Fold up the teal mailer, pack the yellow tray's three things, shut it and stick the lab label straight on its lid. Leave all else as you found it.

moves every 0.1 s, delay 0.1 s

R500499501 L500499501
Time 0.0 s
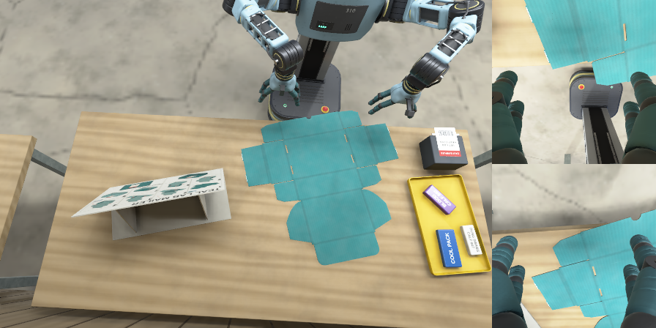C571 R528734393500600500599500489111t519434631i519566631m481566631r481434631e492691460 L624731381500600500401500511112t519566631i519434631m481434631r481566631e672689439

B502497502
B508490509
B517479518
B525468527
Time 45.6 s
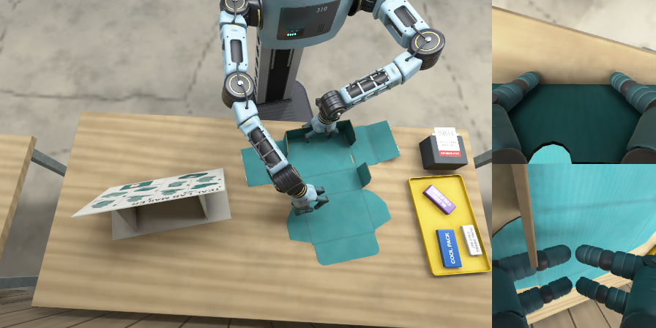C571 R558759301552583480583456533003t519490609i519509609m481509609r481490609e492700377 L568768373500600498598500520071t519544630i519457630m481458629r481543629e632687405

R496499511
R496494514 Lm500486499
R496486516 Lt499499500
R495481518 Lt499499499r500490501
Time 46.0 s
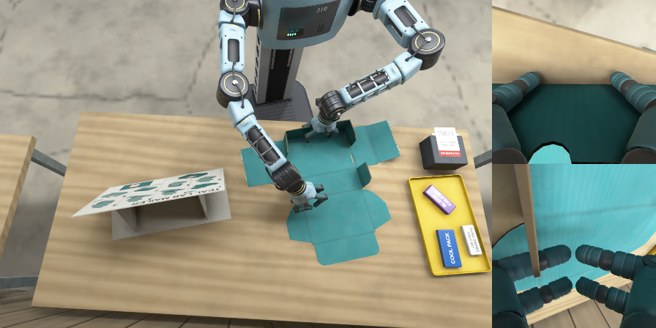C571 R557759304552583479583456533003t519490609i519509609m481509609r481490609e487699377 L568768373500600498598500520070t519544630i519458629m481457629r481543629e632687405

R494478524t500501500 Lm500489500
R493478530 Lt500499499m500491500
R493480536e464475508 Li500500501m500492501
R492484541t500501499e465477509 Lm500493501
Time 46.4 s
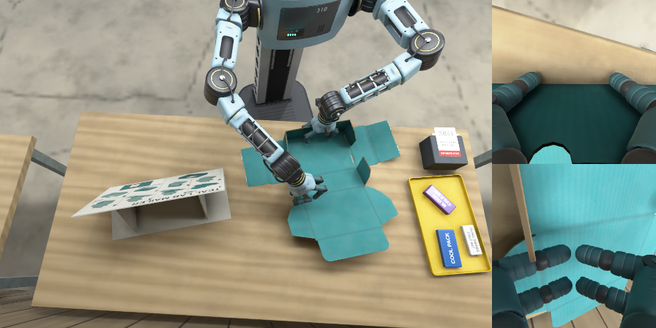C571 R556752310552583479583456534003t519490610i519509609m481509609r481490609e477693378 L568768373501600498598499520069t518543629i519458629m481453629r481543629e632687405

R491489544 Lm500494501
R490496546
R490503545 Li500499500m500495500
R491509543 Lt500501501m500496501
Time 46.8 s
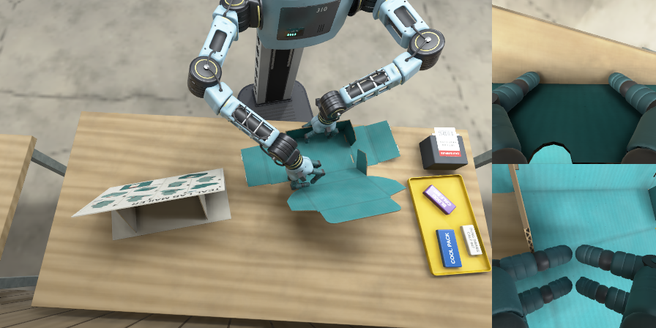C571 R553748322552583479583456534001t519491609i519509609m481509609r481490609e466687381 L568768372501600498598500520069t518542629i519457629m481453629r481543629e632687405

R493512537504500501500 Lr500489501
R494512529508500502500t500499501 Lm500497501
R495511522513500502500 Lm500498501
R496509518517500503500e502502499
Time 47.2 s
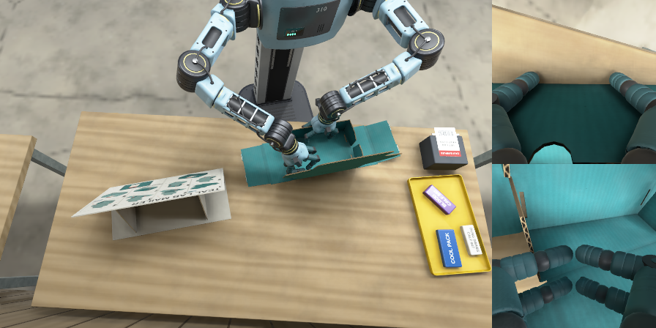C571 R551750334551584481584456533001t519492608i519509609m481509609r481490609e460685384 L568768372501600498598500520071t518543630i519457629m481453629r481544629e632687405

R496508517519500503500t500498501e506502497 Lm500499501
R496508518520500503500 Lm500500501
R496507521518500503500t500498502
R496506523516500503500t500500501 Lm500501501r500488501
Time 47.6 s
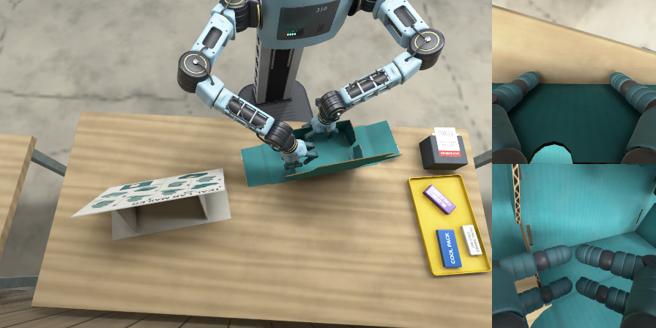C571 R549752341548587496585454524002t519490609i519509609m481509609r481491609e461686383 L568768372501600498598500520071t518543630i519457629m481454629r481544629e632687405

R496506521512500502500 Lm500502501
R497507517t500501499r500498501
R498508511 Lt500499500m500503501
R499508506r500497502 Lt500499500m500504501
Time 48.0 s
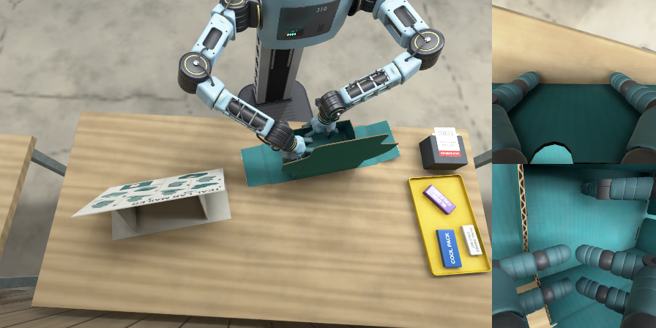C571 R548753347546589507587454518002t519490610i519509609m481509609r481492608e460687383 L568768372501600498598500520071t518543630i519457629m481454629r481544629e632687405

Lt500499499r500487501
R500507500 Lm500505501
Rt500499502r500497503
Rt500498502 Lm500506501
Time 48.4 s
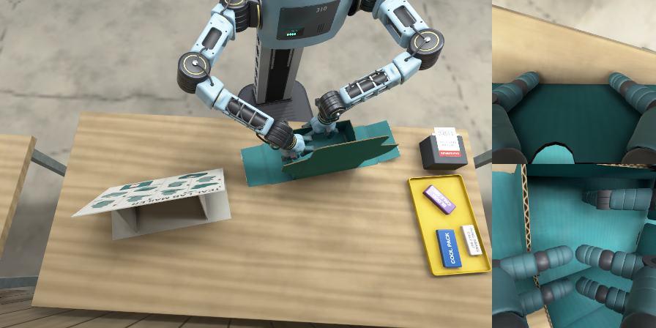C571 R547754349545589509587454518001t519492608i519509609m481509609r481491608e460687383 L568768372501600498598500520069t518542629i519457629m481454629r481544629e632687405

Lt500501500m500506500r500486500
hold
Rt500497503r500496504 Lm500507500r500485500
Li500500499m500507501
Lm500508501
Rr500496504 Li500501500r500484501
L501506500i500500501m500509501
Rt499497502r500496504 L501492501m500509502
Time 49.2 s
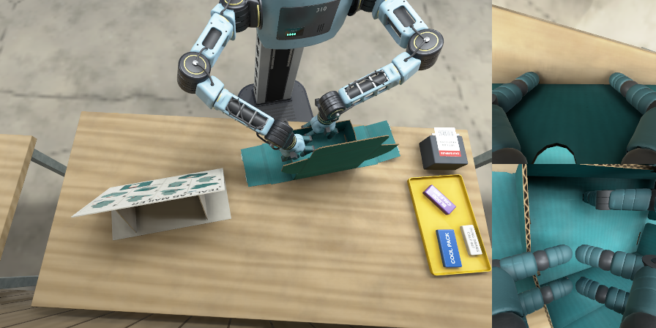C571 R547754349545589509587455518002t519491609i519509609m481509609r481491609e460687383 L568768372501600498598499520070t518543629i519457629m481454628r481545629e632687405

L503475502m500510501r500483500
L506456503m500509502
Rt500498502r500495505 L511442503501500502500t500496495i500506491m500505491r500498490e519472513
Rt501498502r500494505 L520441503500500503500t500486484i500514483m500509483r500497483e525471518
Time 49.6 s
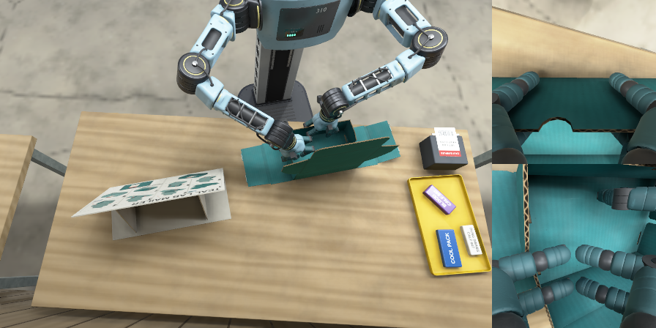C571 R547754349544589508587455517003t518490609i519509609m481509609r481492608e460686383 L569761373500600499598500519070t518543629i519457630m481464630r481529629e633685406

Rr500494505 L530446503500500504500t500489495i500510499m500504499r500502500
Rt501499502r500494505 L540458501499500506500t500487496i500520495m500516495r500489496
Rr500494505 L549470498499500508500t500484493i500526487m500524487r500478488
Rr500494505 L558480494499500511500t500501494i500497493m500495493r500505493
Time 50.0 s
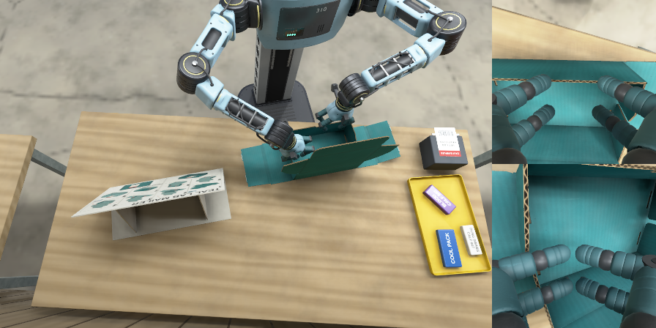C571 R547754349545589508587455517003t519490610i519509609m481509609r481491609e460686383 L577745373496600498598505520037t519527620i519475622m481475622r481524622e642677413

L564487490498500512500t500505495i500489496m500488496r500511496
Rr500494505 L568493489498500514500t500495495i500500495m500500495r500500495
L570498489497500514500t500500496i500498495m500498495r500502495e540517548
Rt500499501r500494505 L571506489497500515500t500503500i500497499m500497499r500503499e534518547
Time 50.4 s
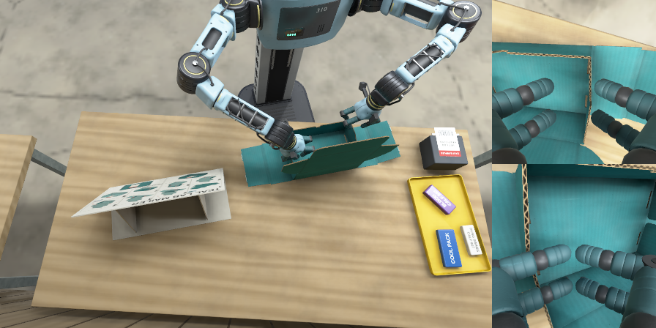C571 R547754349544589508587455517003t519490610i519509609m481509609r481491609e460686383 L596741371482598496596518519030t518523612i519477613m481477613r481523613e657680426

L572512488497500516500m500494501r500507501e527519542
Rr500494505 L571519489497500517500e521519537
Rr500494505 L568525490497500516500
L561530494497500514500i500499500m500499500
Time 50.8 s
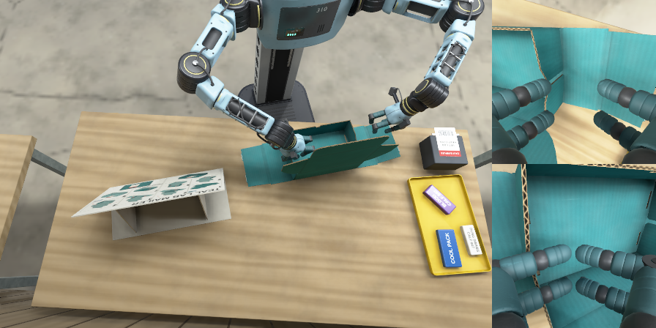C571 R548754349544589508587455517002t519490610i519509609m481509609r481490609e460686383 L617744367465593494592536518040t518528613i519472613m481472613r481528613e667686439

Rt499499501 L550534497497500512500
L538538500497500509500
L527542502498499506500
Rt500499501 L515544502
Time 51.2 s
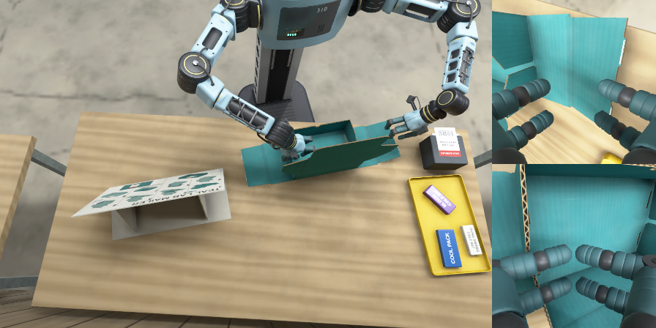C571 R548754349544589508588455517002t518491609i519509609m481509609r481490609e460686383 L633754367453588491586548517041t518528613i519471613m481471613r481529613e670692445

L504542501
Rt501498501 L488531498499500501500
Rr500494504 L474517495499500503500
L464505493498500507500
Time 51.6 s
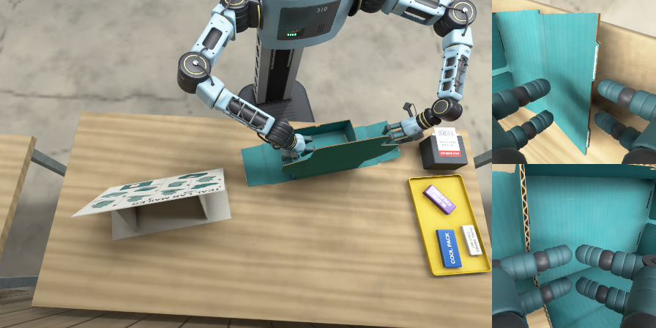C571 R548754349544589508588455517002t518491609i519509609m481509609r481490609e460686383 L634766367451586490585550517041t518528613i519471613m481471613r481529613e669696445

L461496492498500511500e496502490
Rr500495504 L464486493497500514500e498500495
L467478494497500514500e499499497
L472468495498500512500
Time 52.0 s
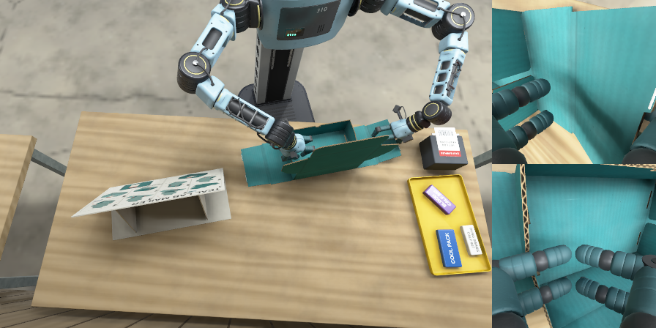C571 R548754349544589508588455517002t518490609i519509609m481509609r481490609e460686383 L622764364442580488579560515041t518529613i519471613m481471613r481529613e668697442

L473462495
Rr500496504 L471459494499500505500
L467458493
Rt500499502 L461459492500500502500
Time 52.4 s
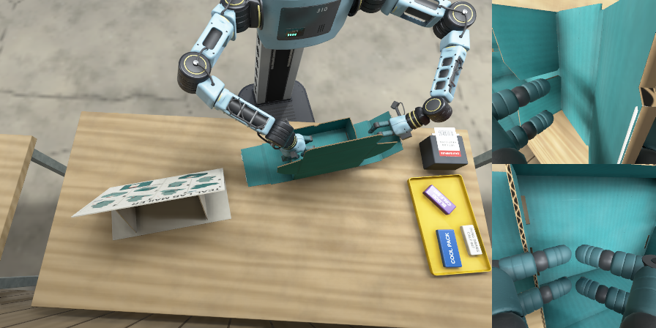C571 R548754349544589508588455517002t518490609i519509609m481509609r481490609e460686383 L614753363435575487573566515042t519529613i519471613m481471613r481529613e668696442

L456460492500500503500r500499500
L452462491499500505500e493490483
Rr500496504 L451465491498500508500r500499499e491493483
L453472491498500512500e492497484
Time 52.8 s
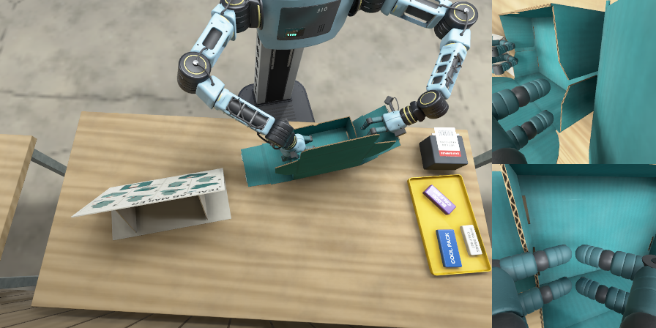C571 R548754349544589508588455517002t518491609i519509609m481509609r481490609e460686383 L602741360433573486571569514042t519529613i519471613m481471613r481529613e667693439

L456481492497500515500t500499499
L463495493497500515500
L472507495497500513500
L487516497
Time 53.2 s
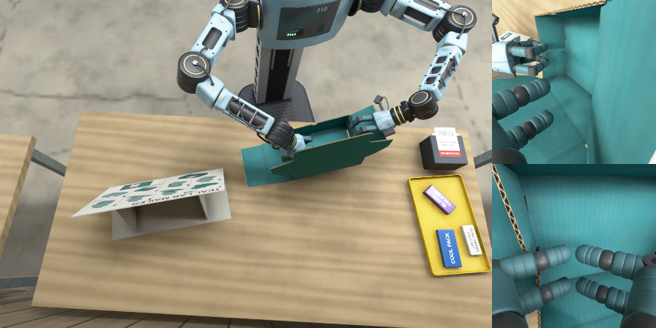C571 R547754349544589508588455517002t518491609i519509609m481509609r481490609e460686383 L589735358424563484562578512041t519528613i519471613m481471613r481528612e665693435

L500521500500500503500
Rr500497504 L516520503501500494500r500501501
L527518506503500487500
Rt500498502 L531518506503500483500
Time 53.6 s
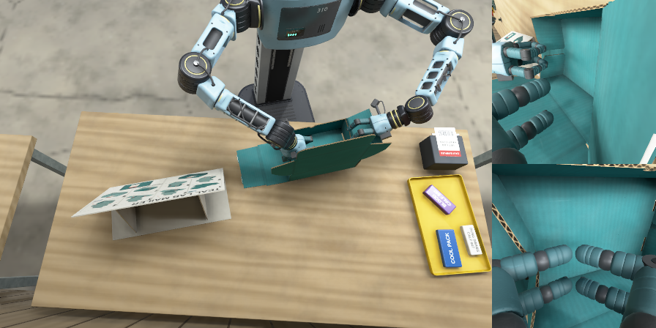C571 R548754349544589508588455517001t518491609i519509609m481509609r481491609e460686383 L590741358423562484560579512041t519528612i519471613m481471613r481529613e665696434

Rt500497502r500496503 L527518506503500483500e502489502
L518514504
Lt500500501
L504504501501500496500t500501501
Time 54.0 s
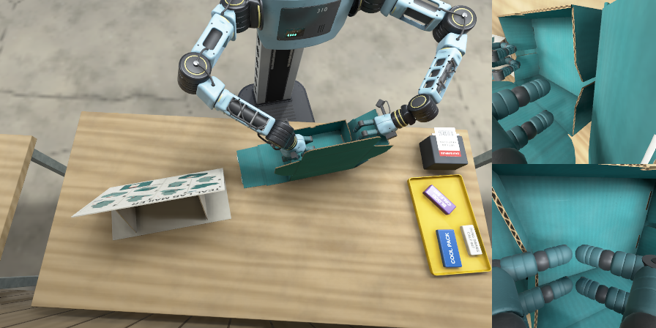C571 R548754349544589509588455517002t518491609i519509609m481509609r481491610e460686383 L598746359433573486571569514041t519528612i519471613m481471613r481529613e665694436

L501501500
Rt501497502
Rr500496502
L497498499
